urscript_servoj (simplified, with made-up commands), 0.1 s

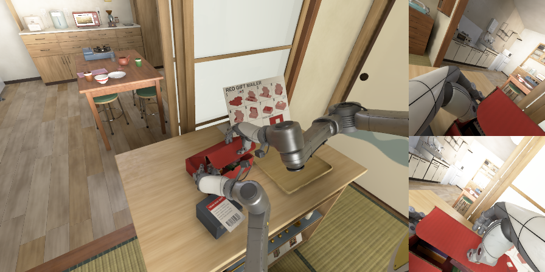R joints 62 27 -78 116 5 -94 92, 615 46 183, 38 4 -93, 92 8 38, 40, tips 14 22 134, 26 79 135, 7 78 135, -11 44 71. L joints 9 19 -38 111 -42 -71 141, 626 175 118, 84 -35 -41, -39 -92 0, 4, tips 16 -36 135, 27 -57 136, 6 -55 133, -11 -46 60. Torso joints 705. Base. Camera 195 460 667, 67 -44 -60, -54 -84 1
right: servoj([1.0817, 0.4768, -1.3642, 2.0307, 0.0868, -1.6363, 1.6099])
right: rq_move(156)
right: set_thumb([0.014, 0.022, 0.134])
right: set_index([0.026, 0.079, 0.135])
right: set_middle([0.007, 0.078, 0.135])
right: set_ring([-0.011, 0.044, 0.071])
left: servoj([0.1569, 0.3365, -0.6637, 1.9440, -0.7342, -1.2305, 2.4554])
left: rq_move(245)
left: set_thumb([0.016, -0.036, 0.135])
left: set_index([0.027, -0.057, 0.136])
left: set_middle([0.006, -0.055, 0.133])
left: set_ring([-0.011, -0.046, 0.060])
set_torso([0.705])
set_base([0.000, 0.000, 0.0000])

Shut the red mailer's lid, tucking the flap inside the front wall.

right: servoj([1.0814, 0.4769, -1.3647, 2.0299, 0.0855, -1.6355, 1.6104])
right: rq_move(157)
right: set_index([0.025, 0.079, 0.135])
left: servoj([0.1562, 0.3395, -0.6655, 1.9487, -0.7276, -1.2296, 2.4486])
left: rq_move(239)
left: set_thumb([0.016, -0.035, 0.134])
left: set_index([0.028, -0.062, 0.137])
left: set_middle([0.006, -0.058, 0.133])
left: set_ring([-0.011, -0.046, 0.061])
